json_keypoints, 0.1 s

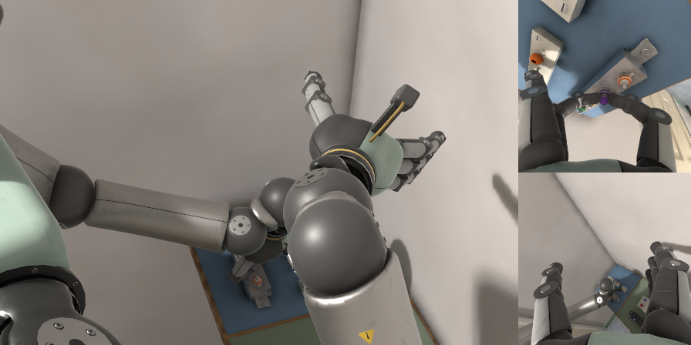R 504 -109 1345, 73 62 -29, 50 -77 -40, 126, tips 0 -75 145, 23 74 147, 0 74 147, -23 74 147. L 531 177 810, -4 35 -94, -94 -33 -8, 9, tips 0 14 128, 23 -92 138, 0 -13 130, -23 -93 137. Base. Camera 16 -624 1902, 41 62 -67, 84 -55 1
{"right": {"points": [416.2, -182.9, 1380.2, 467.5, -52.2, 1374.2, 539.9, -165.0, 1316.0], "thumb": [0.0, -75.3, 145.1], "index": [23.0, 73.6, 146.7], "middle": [0.0, 73.6, 146.7], "ring": [-23.0, 73.6, 146.7]}, "left": {"points": [535.8, 135.3, 922.4, 517.4, 172.3, 808.8, 544.7, 182.0, 811.2], "thumb": [0.0, 14.0, 128.2], "index": [23.0, -92.5, 137.6], "middle": [0.0, -12.8, 130.0], "ring": [-23.0, -93.2, 136.5]}, "base": [0.0, 0.0, 0.000]}

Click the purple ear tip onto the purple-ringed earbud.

{"right": {"points": [416.1, -182.8, 1380.6, 467.4, -52.1, 1374.3, 539.8, -165.1, 1316.3]}, "left": {"points": [533.4, 138.0, 923.7, 515.9, 171.7, 808.9, 544.0, 181.4, 811.3], "thumb": [0.0, 15.0, 128.2], "index": [23.0, -93.4, 137.6], "middle": [0.0, -13.8, 130.0], "ring": [-23.0, -92.8, 136.7]}, "base": [0.0, -0.1, 0.000]}
